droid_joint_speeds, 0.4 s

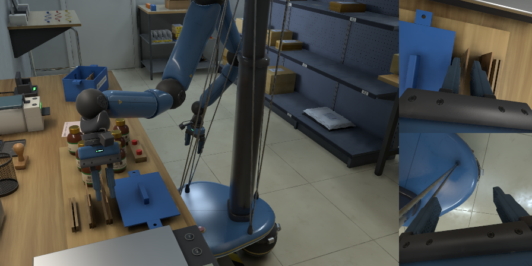R joints 0 -32 72 3 -34 137, 120 -208 527, 10 3 -99, 64 -77 4, 94. L joints 56 32 77 -22 -92 -130, 345 756 927, -16 44 -88, 94 34 0, 22. Torso joints 680. Base. Camera 141 1484 1465, -3 -89 -45, -100 2 2

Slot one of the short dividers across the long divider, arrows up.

[0.00, 0.00, 0.00, 0.00, 0.00, 0.00, 0.00, 0.00, 0.00, 0.00, 0.01, 0.00, 0.00, 1.00, 0.000, 0.000, 0.000, 0.000]
